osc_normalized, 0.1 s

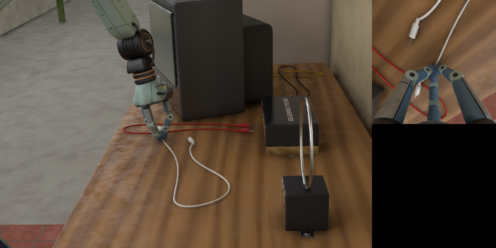R 433 248 16, 21 -12 -97, -94 -29 -17, 0, tips 0 -7 149, 6 3 148, -7 4 147. Base. Camera 649 -1134 569, -10 93 -35, 99 8 -6

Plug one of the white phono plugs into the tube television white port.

[-0.008, -0.073, 0.000, 0.000, 0.000, 0.000, 1.00, 0.000, 0.000, 0.000, 0.000, 0.000, 0.000, 0.000, 0.000, 0.000, 0.000, 0.000, 0.000]
